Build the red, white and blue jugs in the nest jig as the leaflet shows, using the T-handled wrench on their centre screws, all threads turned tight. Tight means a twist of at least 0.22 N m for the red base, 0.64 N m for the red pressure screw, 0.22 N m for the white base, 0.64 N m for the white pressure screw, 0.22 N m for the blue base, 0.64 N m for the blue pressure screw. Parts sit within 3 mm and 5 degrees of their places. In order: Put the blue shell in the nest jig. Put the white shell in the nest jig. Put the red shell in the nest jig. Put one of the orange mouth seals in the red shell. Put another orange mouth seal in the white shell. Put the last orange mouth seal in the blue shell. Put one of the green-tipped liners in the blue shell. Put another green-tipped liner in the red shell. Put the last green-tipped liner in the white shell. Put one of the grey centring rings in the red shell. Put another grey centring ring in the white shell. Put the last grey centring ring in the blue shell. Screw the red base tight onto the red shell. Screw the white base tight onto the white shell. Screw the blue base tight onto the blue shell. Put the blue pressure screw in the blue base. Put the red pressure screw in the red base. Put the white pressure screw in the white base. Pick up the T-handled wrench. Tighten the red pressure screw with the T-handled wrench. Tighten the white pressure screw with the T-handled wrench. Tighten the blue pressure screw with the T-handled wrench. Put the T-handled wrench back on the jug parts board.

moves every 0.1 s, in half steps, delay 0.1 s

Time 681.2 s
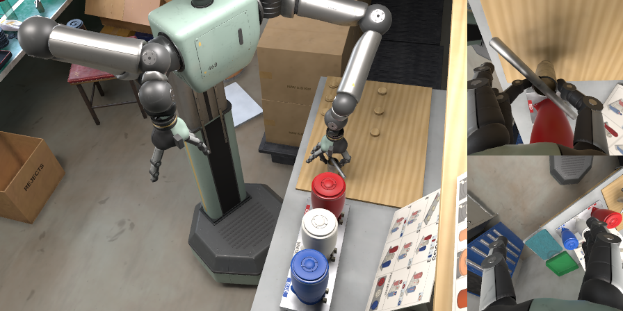C550 R439735442500600500579500562126t500425645i523574647m500574647r477574647e372655477 L554846522500600500594500466034t500526644i523417643m500475646r477414641e588732572

L494394479500450500500r500505502e504450495
L493392477500442500500e502448492
L492394472500434500500i500501501r500505502e500452487
Re503500499 L491396468500426500500e495442477
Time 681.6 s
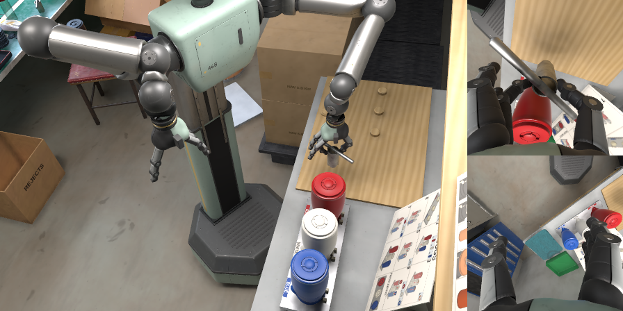C550 R439735442500600500579500562126t500425645i523574647m500574647r477574647e372655477 L552823516500600499600500508034t500526644i523422645m500475646r477419644e589721572

L490406465502418501500e489426467
L489418463502414501500r500502501e484422464
L487434460500414500500e477430459
L489444457500412500500e475448459
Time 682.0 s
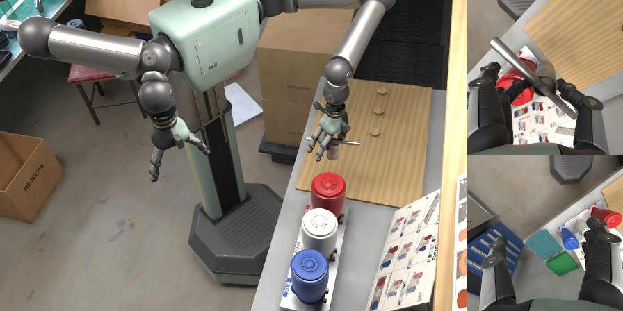C550 R439735442500600500579500562126t500425645i523574647m500574647r477574647e372655477 L550806508500600500576500565033t500526644i523422645m500475646r477422645e586705565

L489460457500412500500e475460459
L489472455500410500500e477478459
L490484453500410500500e477496455
L489492450500412500500e473494452
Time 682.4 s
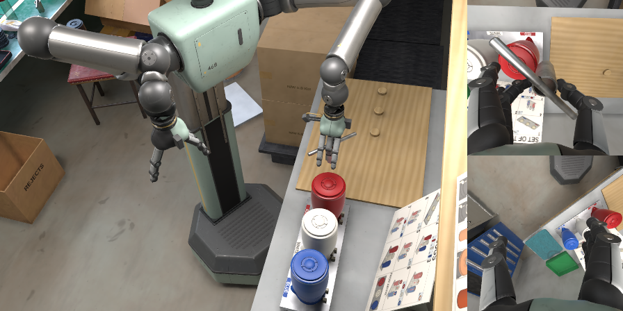C550 R439735442500600500579500562126t500425645i523574647m500574647r477574647e372655478 L547800497500600500519500598033t500526644i523422645m500475646r477422645e581700556

L488502446500416500500e472498449
L487508443498422499500e472512449
L487514450498440499500
L489516461498458499500
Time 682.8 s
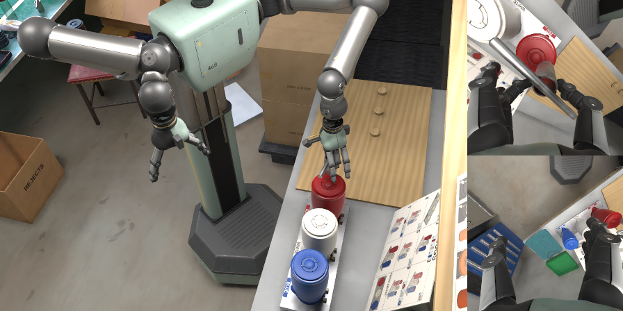C550 R439735442500600500579500562126t500425645i523574647m500574647r477574647e372655477 L545802485500600501463500593033t500526644i523422645m500475646r477422645e575702545

L495516477498476499500
L499512491498488499500
L500504500
hold
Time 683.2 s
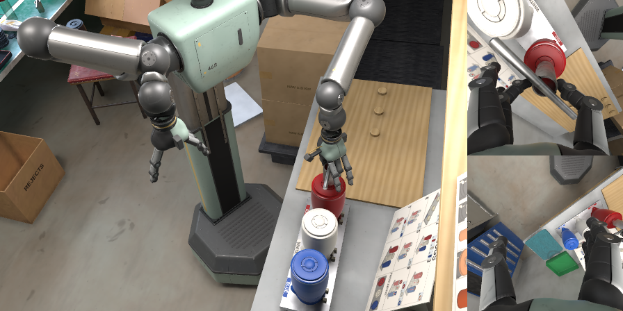C550 R439735442500600500579500562126t500425645i523574647m500574647r477574647e372655478 L544805481500600500452500588033t500526644i523422645m500475646r477422645e573705542

hold
hold
hold
hold
hold
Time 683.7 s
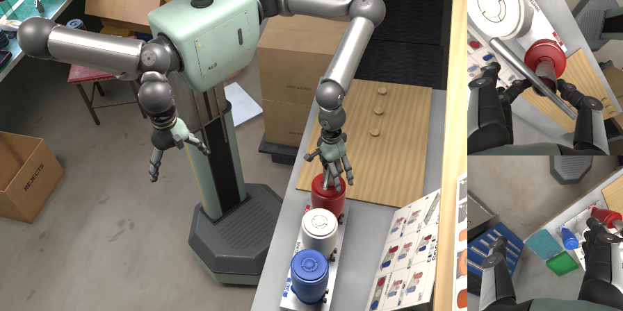C550 R439735442500600500579500562126t500425645i523574647m500574647r477574647e372655478 L544805481500600500453500588033t500526644i523422645m500475646r477422645e573705542

hold
hold
L501496504
L500496506
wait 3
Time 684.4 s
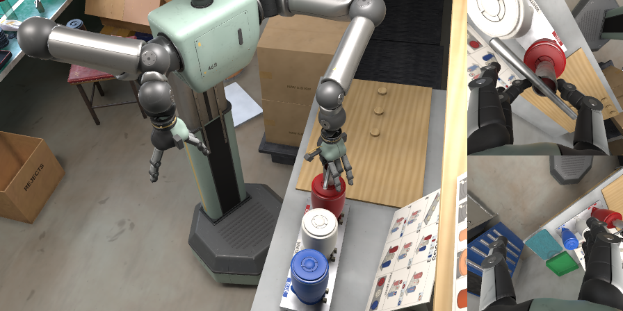C550 R439735442500600500579500562126t500425645i523574647m500574647r477574647e372655478 L544805481500600500453500588033t500526644i523422645m500475646r477422645e574705543

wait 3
L499498502
L498502499500502500500
L498506499500504500500
L498506499
L499506502
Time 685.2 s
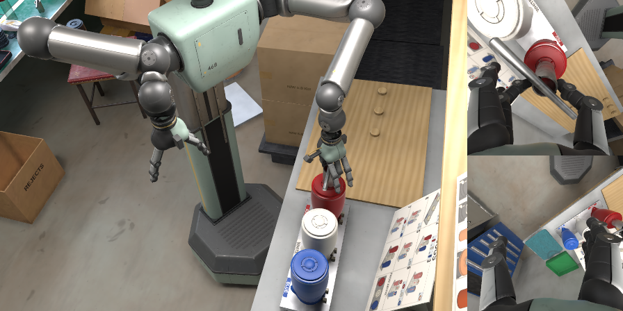C550 R439735442500600500579500562126t500425645i523574647m500574647r477574647e372655477 L544807481500600500454500589033t500526644i523422645m500475646r477422645e573706542

L499506504
L499506504
L499506504
hold
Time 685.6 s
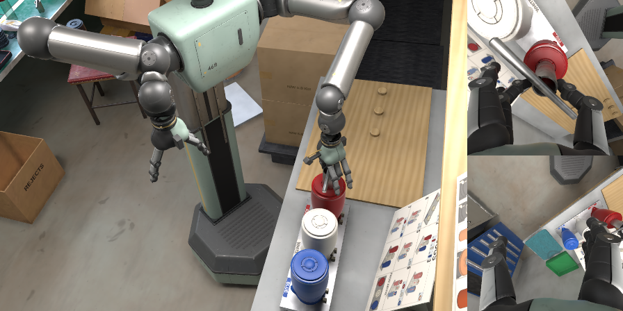C550 R439735442500600500579500562126t500425645i523574647m500574647r477574647e372655478 L543809481500600500454500589033t500526644i523422645m500475646r477422645e573707541

L501496504
hold
hold
hold
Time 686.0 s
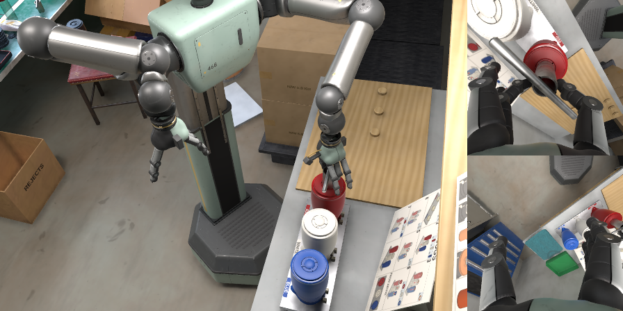C550 R439735442500600500579500562126t500425645i523574647m500574647r477574647e372655477 L544809481500600500454500589033t500526644i523422645m500475646r477422645e573707541

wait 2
Lt500476491m500537483
L501498503t500490497m500517495
L501492504t500501500m500500501
L499486504m500499500
L497478503
L497476503500504500500t500500499m500500499
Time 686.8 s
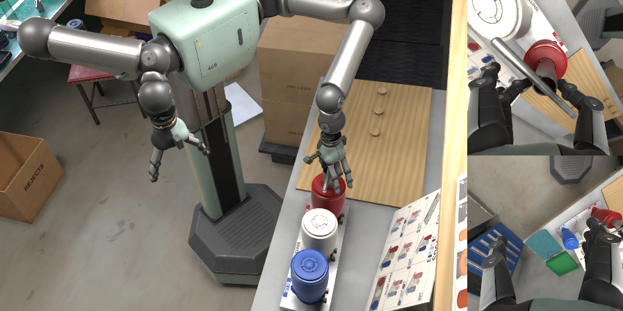C550 R439735442500600500579500562126t500425645i523574647m500574647r477574647e372655477 L544807481500600500454500589038t500529645i523422645m500473647r477422645e573706542

L499482504500524500500t500501500m500499500
L501490504500548500500t500506500i500494497m500495500r500494497
L501496504500578500500t500509500i500486492m500491500r500485492e493482496
L499498502500602500500t500512500i500483490m500488500r500483490
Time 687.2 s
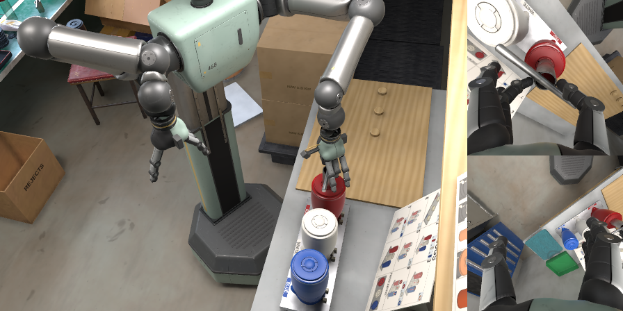C550 R439735442500600500579500562126t500425645i523574647m500574647r477574647e372655477 L543804481500600500478500598043t500531645i523419644m500470646r477419644e573702542

L499498504500612500500t500513500i500485490m500487500r500485490e486472491
L499500504502614501500t500512500i500488491m500489500r500489492
L501498504500616500500t500507500m500491500r500492494
L501498504499616502500i500495496e485472493
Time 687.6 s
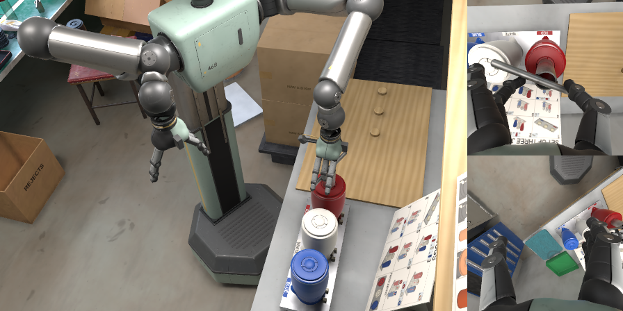C550 R439735442500600500579500562126t500425645i523574647m500574647r477574647e372655477 L543804481500600500558500582070t500544645i523401633m500456647r477400632e570697541

L501498504499616502500r500498498
L501498503500616500500i500499499
L499500502500616500500t500497500m500504500e478472489
L499500502500616500500t500492500i500502502m500512500r500501501e487484494
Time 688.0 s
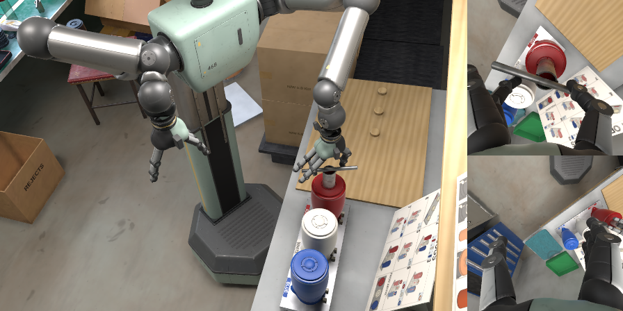C550 R439735442500600500579500562126t500425645i523574647m500574647r477574647e372655477 L543804481500600500600500508076t500546645i523398630m500453647r477399631e566690539

L499498502500616500500t500487499i500506505m500520498r500504503
L499500504499616502500t500489499m500517498r500506505e499500497
L499498504499616502500t500496500i500506505m500507499r500507505e504506501
L501498504500612500500t500502501i500506505m500497501r500506505e504506501
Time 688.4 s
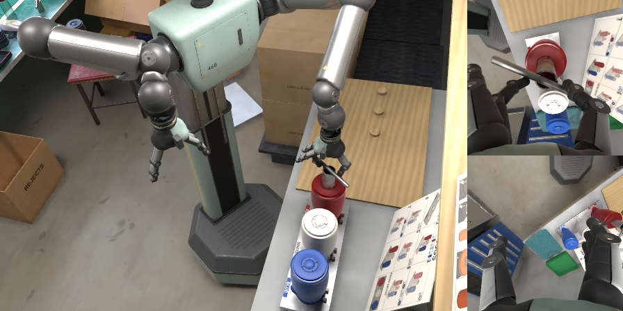C550 R439735442500600500579500562126t500425645i523574647m500574647r477574647e372655477 L543804481500600500571500430048t500537644i523403634m500470645r477404635e566689539

L499498502498590499500t500504501i500507505m500493502r500505503e504512499
L499498502498560499500t500504500i500502502m500492501r500503502
L501498504500512500500t500504500i500498499m500493500r500500499
L499494504500462500500t500504500i500497498m500495500r500500499
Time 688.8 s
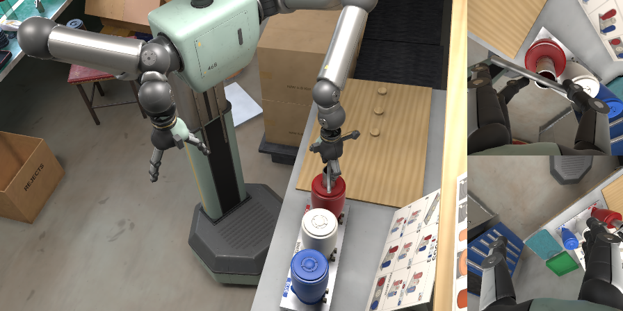C550 R439735442500600500579500562126t500425645i523574647m500574647r477574647e372655477 L543804481500600500522500402059t500540645i523409638m500464647r477410639e567690540

L499488504500420500500t500500501i500490492m500498500r500488491
L501482503500394500500t500503500m500496500r500489492
L501478503500384500500t500504500m500495500r500491493
L501480503500380500500r500496496
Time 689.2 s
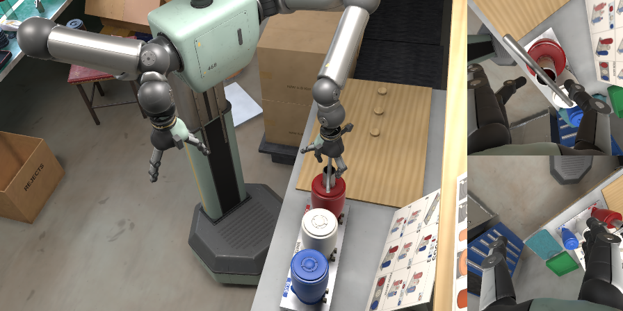C550 R439735442500600500579500562126t500425645i523574647m500574647r477574647e372655477 L543801481500600500575500434065t500543645i523400631m500459646r477400632e570694542

L501488503500382500500e508516502
L501494503500382500500t500501500i500499499m500499500e503512499
L499498504500382500500
L499500504500382500500
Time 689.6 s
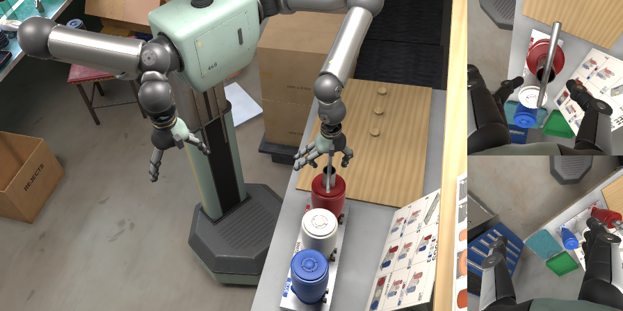C550 R439735442500600500579500562126t500425645i523574647m500574647r477574647e372655477 L543799481500600500598500517071t500545645i523398630m500456646r477398629e572698543

L501498503500382500500e503514499
L501498504500382500500i500498498e499502497
L499498504500382500500e497496497
L499500504500382500500e497498497
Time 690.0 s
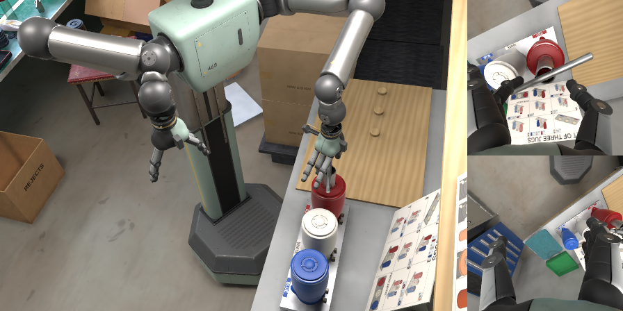C550 R439735442500600500579500562126t500425645i523574647m500574647r477574647e372655477 L543799481500600500548500588071t500545645i523399631m500456646r477397629e573700543

L499508504500382500500
L499518502500386500500e504532495
L501522503500406500500e505532497
L501518503498434499500e504524499
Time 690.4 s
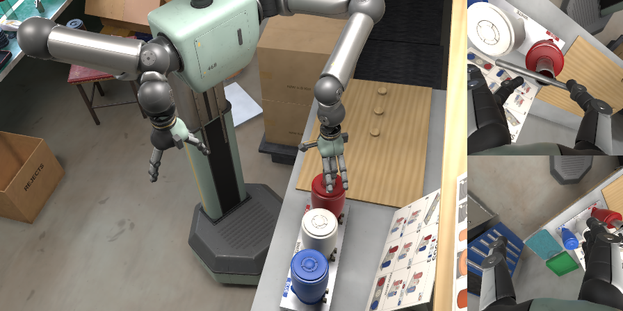C550 R439735442500600500579500562126t500425645i523574647m500574647r477574647e372655477 L543802481500600500466500594071t500545645i523399631m500456646r477397629e573705542

L501510504500466500500
L499502504500490500500
hold
L499498504
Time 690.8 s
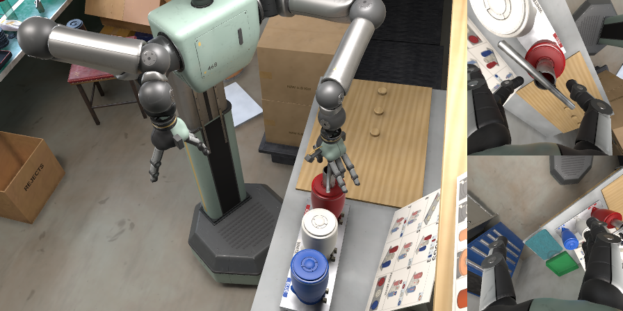C550 R439735442500600500579500562126t500425645i523574647m500574647r477574647e372655477 L543804481500600500446500584071t500545645i523399631m500456646r477397629e574706542

L501498504500504500500
L501498503500524500500
L501500503500548500500
L501500504500580500500
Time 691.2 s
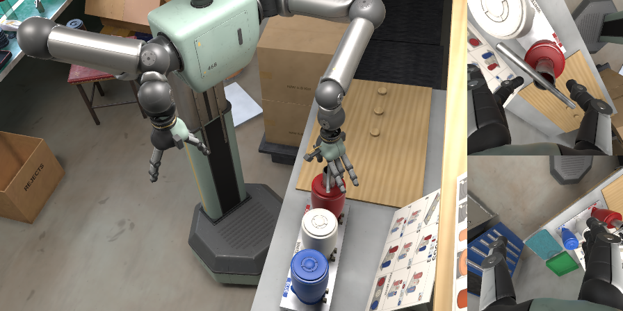C550 R439735442500600500579500562126t500425645i523574647m500574647r477574647e372655477 L543804481500600500457500590071t500545645i523399631m500456646r477397629e573706542

L501500504500606500500e494476498
L499498502499616502500
L499498504499618502500e489472494
L499498504498618499500
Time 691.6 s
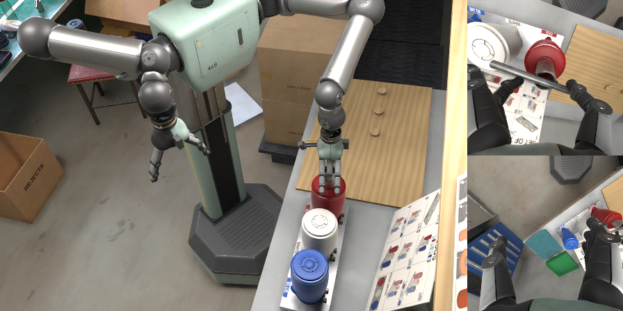C550 R439735442500600500579500562126t500425645i523574647m500574647r477574647e372655477 L543804481500600500533500595072t500545645i523399631m500456646r477397629e572700541

L499498504500618500500e485468493
L499500504500620500500
L501498503500620500500
L501498503500618500500e483472493
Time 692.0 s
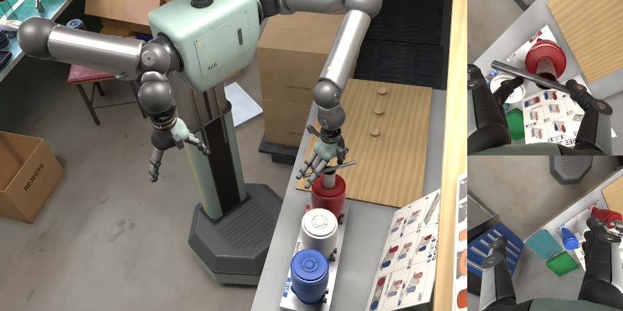C550 R439735442500600500579500562126t500425645i523574647m500574647r477574647e372655477 L543804481500600500594500533072t500546645i523399631m500456646r477397629e569694540

L501500503500618500500
L501498503500618500500e480470491
L499498502499618502500
L499500504499616502500e476470490
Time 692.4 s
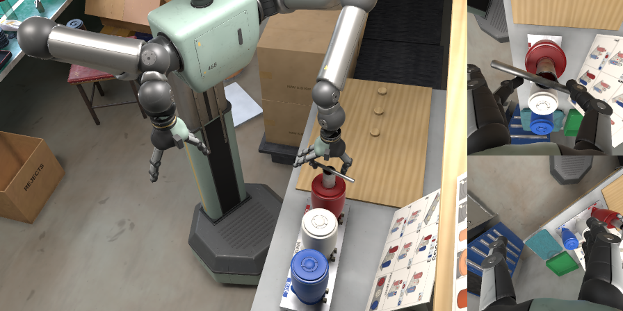C550 R439735442500600500579500562126t500425645i523574647m500574647r477574647e372655477 L543804481500600500586500448072t500546645i523399631m500456646r477397629e564688538

L499500504500612500500e482480492
L499498504500594500500e501504498
L499498502500566500500e521528507
L501498503500516500500e527536508
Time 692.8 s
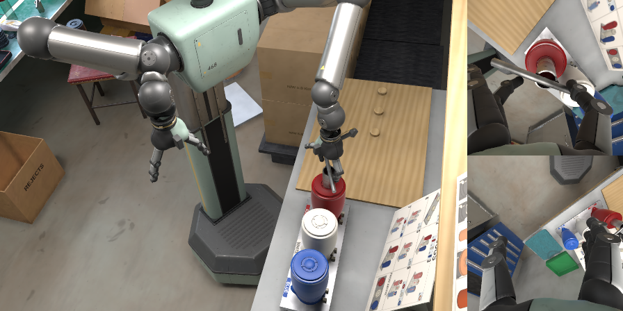C550 R439735442500600500579500562126t500425645i523574647m500574647r477574647e372655477 L543804481500600500527500404072t500546645i523399631m500456646r477397629e564687538

L501494504500466500500
L501488504500424500500
L499482504500396500500
L499478502500384500500
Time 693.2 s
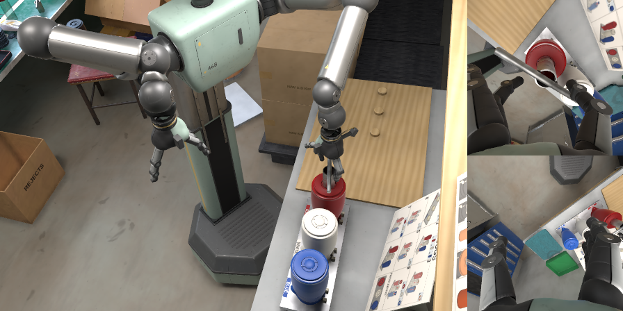C550 R439735442500600500579500562126t500425645i523574647m500574647r477574647e372655477 L543803481500600500557500418072t500546645i523399631m500456646r477397629e569692541

L501480503500382500500e509516505
L501486503501382498500
L499494502501382498500e506518500
L501498503500382500500e506518500
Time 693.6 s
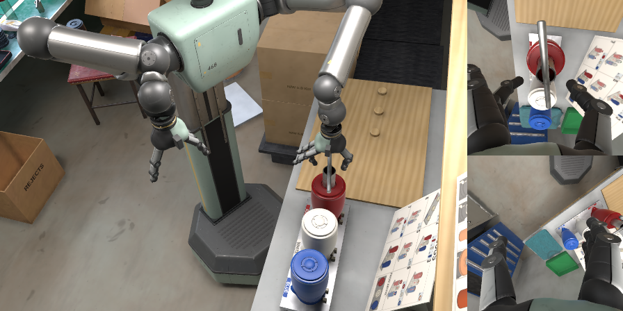C550 R439735442500600500579500562126t500425645i523574647m500574647r477574647e372655477 L543799481500600500600500493072t500546645i523399631m500456646r477397629e571696542

L501500504500382500500
L499500504500380500500
L499498504498382499500e504514501
L501498504500382500500e498496499
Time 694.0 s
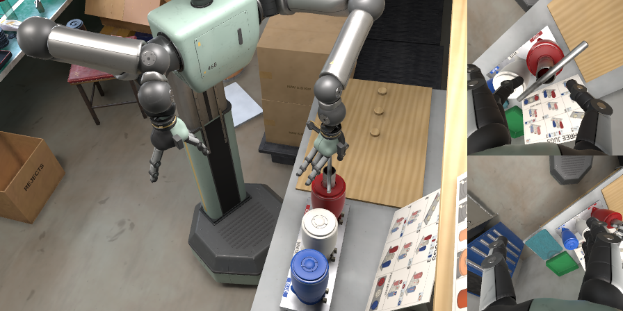C550 R439735442500600500579500562126t500425645i523574647m500574647r477574647e372655477 L543800481500600500568500573072t500546645i523399631m500456646r477397629e573701543

L501500504500380500500
L499506502500380500500e499510496
L499518504500386500500e499512496
L499520502500406500500e500522494
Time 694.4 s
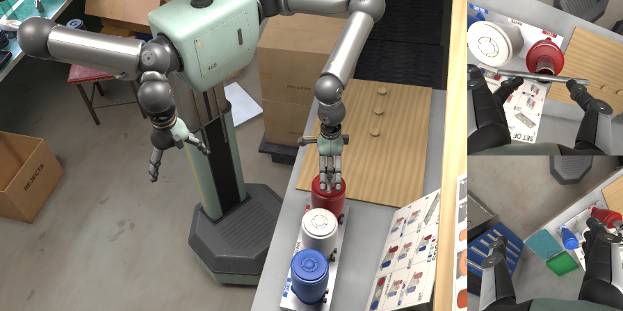C550 R439735442500600500579500562126t500425645i523574647m500574647r477574647e372655478 L543801481500600500486500599072t500546645i523399631m500456646r477397629e573702542

L501520503500432500500e503526497
L501510503498462499500
hold
L499498504
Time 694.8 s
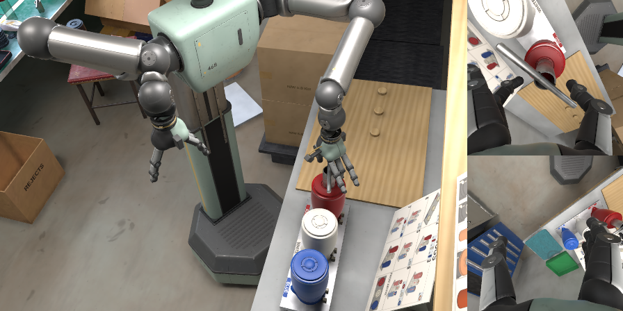C550 R439735442500600500579500562126t500425645i523574647m500574647r477574647e372655478 L543804481500600500446500584072t500546645i523399631m500456646r477397629e573705542

L501498504500500500500
L501498504500502500500
L501500503500522500500
L499500502500546500500
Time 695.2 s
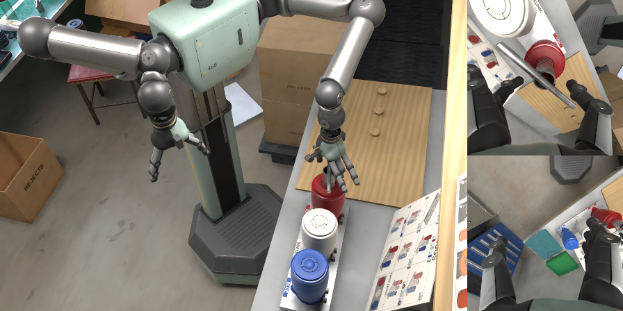C550 R439735442500600500579500562126t500425645i523574647m500574647r477574647e372655477 L543804481500600500448500585072t500546645i523399631m500456646r477397629e573705542

L499500504500578500500
L501500504500604500500e491476495
L501498504500616500500
L499498504500618500500e486470491
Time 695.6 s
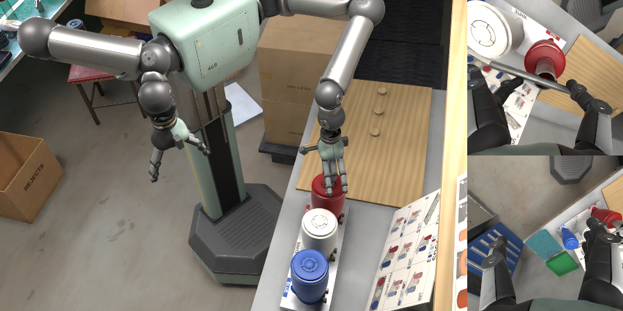C550 R439735442500600500579500562126t500425645i523574647m500574647r477574647e372655478 L543805481500600500509500600072t500546645i523399631m500456646r477397629e572701541

L499500504500618500500
L499498504500620500500
L501498504500620500500e483472493
L501500504500618500500
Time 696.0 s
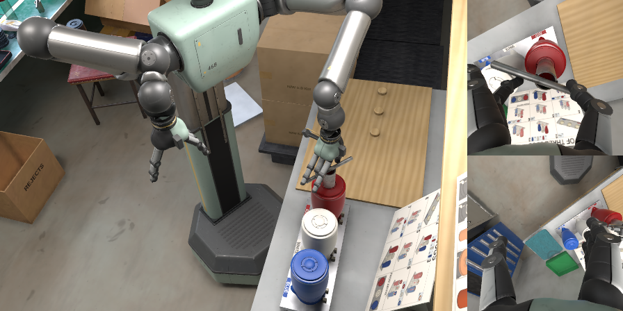C550 R439735442500600500579500562126t500425645i523574647m500574647r477574647e372655477 L543804481500600500583500555072t500546645i523399631m500456646r477397629e569694540

L501500503500618500500e480472490
L501498504500618500500m500501500
L501498504500618500500e476470488
L499500502499618502500
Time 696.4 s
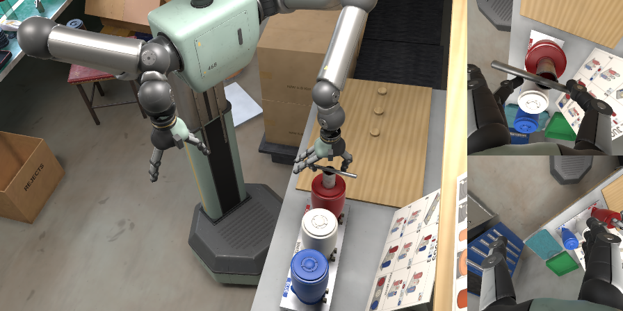C550 R439735442500600500579500562126t500425645i523574647m500574647r477574647e372655477 L543805481500600500596500471072t500546645i523399631m500456646r477397629e565688538

L499498502499616502500
L501498504500612500500e489492494
L501498503500594500500e504510499
L499500502500568500500e518526504
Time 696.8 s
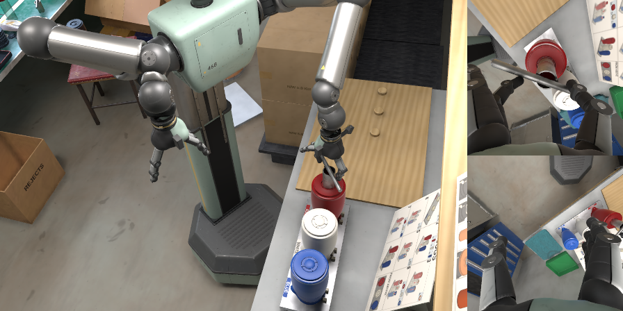C550 R439735442500600500579500562126t500425645i523574647m500574647r477574647e372655477 L543805481500600500541500409072t500546645i523399631m500456646r477397629e563686538

L499498502500520500500e529540509
L499496504500472500500
L501488504500428500500
L499480502498398499500
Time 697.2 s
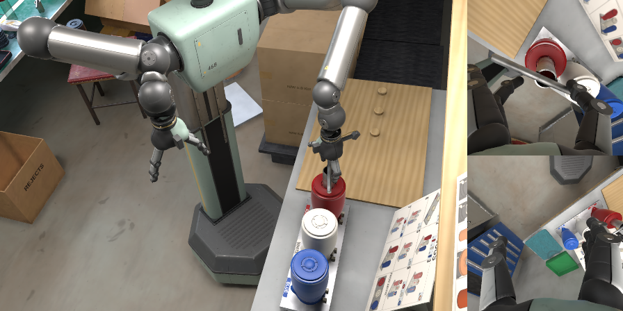C550 R439735442500600500579500562126t500425645i523574647m500574647r477574647e372655477 L543804481500600500538500408072t500546645i523399631m500456646r477397629e568692540

L501478503500384500500
L501480504500382500500
L501486503501382498500
L501494503500382500500e503514499
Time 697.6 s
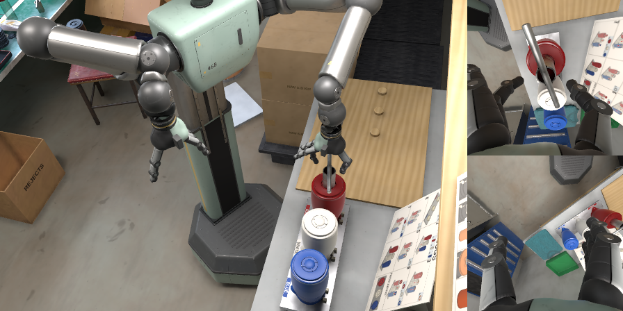C550 R439735442500600500579500562126t500425645i523574647m500574647r477574647e372655477 L543800481500600500595500469072t500546645i523399631m500456646r477397629e572697542

L499498502500382500500
L499498504500382500500
L499500504500382500500e506520500
L501500504500382500500e499500497
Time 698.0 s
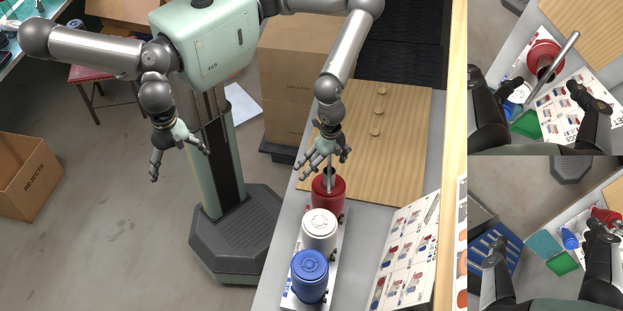C550 R439735442500600500579500562126t500425645i523574647m500574647r477574647e372655477 L543800481500600500584500555072t500546645i523399631m500456646r477397629e573701543

L501498504500382500500
L499498504500382500500e500500500
L501508503500382500500e499502497
L499516502500382500500e500522494
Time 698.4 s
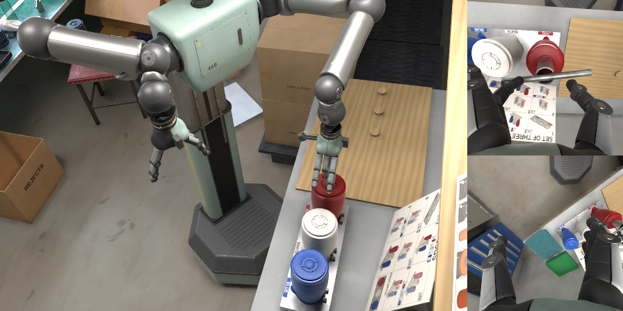C550 R439735442500600500579500562126t500425645i523574647m500574647r477574647e372655477 L543800481500600500511500599072t500546645i523399631m500456646r477397629e573701543

L499520504500402500500
L501520504500428500500
L501512503498460499500
L501504504498486499500
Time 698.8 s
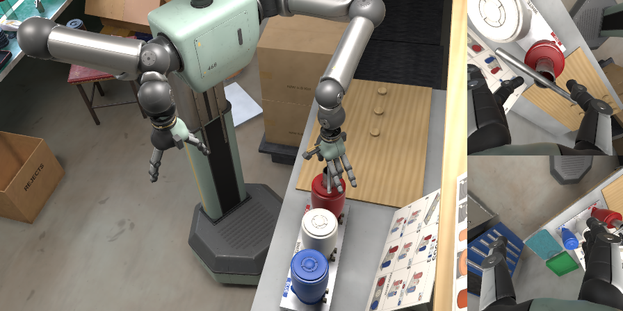C550 R439735442500600500579500562126t500425645i523574647m500574647r477574647e372655477 L543804481500600500448500586072t500546645i523399631m500456646r477397629e574707542

hold
hold
L499498502500524500500
L501500503500552500500
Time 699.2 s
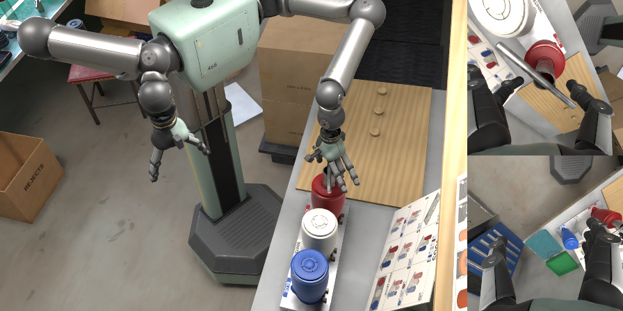C550 R439735442500600500579500562126t500425645i523574647m500574647r477574647e372655477 L543805481500600500448500585072t500546645i523399631m500456646r477397629e574707542

L501500503500582500500e492482493
L499500504500604500500
L499498504500616500500e488472492
L499498504500620500500
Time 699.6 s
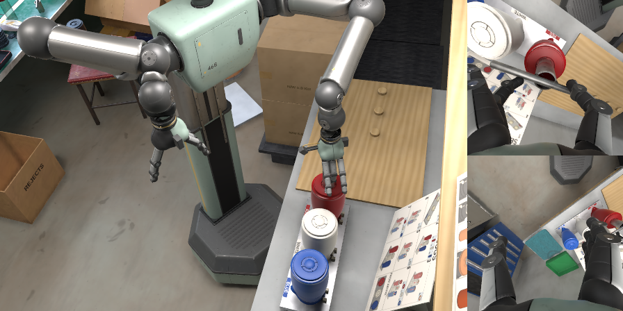C550 R439735442500600500579500562126t500425645i523574647m500574647r477574647e372655477 L543805481500600500510500599072t500546645i523399631m500456646r477397629e572702541

L499498504500620500500m500499500e487470494
L499498504500618500500
L501498504500618500500e482470490
L501500503499618502500
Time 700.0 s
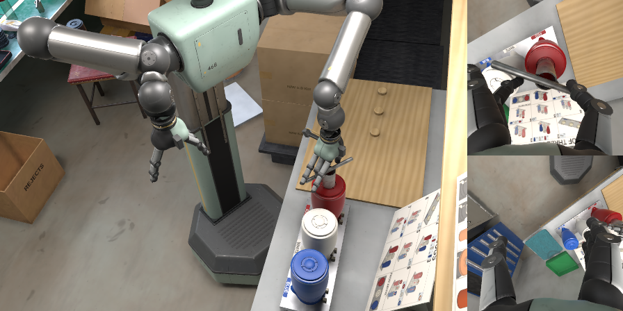C550 R439735442500600500579500562126t500425645i523574647m500574647r477574647e372655477 L543805481500600500584500554072t500546645i523399631m500456646r477397629e569695540

L501500503499620502500
L501498504500620500500e478472489
L499498502500620500500
L499498502500618500500m500501500e475470488
